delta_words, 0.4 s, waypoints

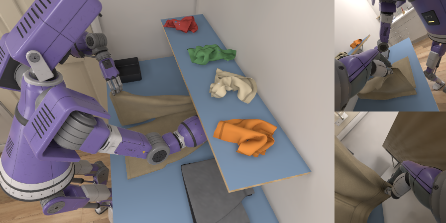R 163 785 768, 4 73 68, -15 -67 73, 1, tips 17 30 123, 21 47 124, 4 45 125, -12 47 122. L -266 684 717, 8 99 -15, -50 17 85, 0, tips 18 -57 121, 22 -72 125, 4 -67 125, -12 -64 121. Base. Camera 1700, -2 76 65, 100 3 0

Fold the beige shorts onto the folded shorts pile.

R right 1 tipaway 0 close 1t504537482i497478488m502490493r500500500 L down 1 near 2 tipaway 0t503472481i499521494m501513495r500499501
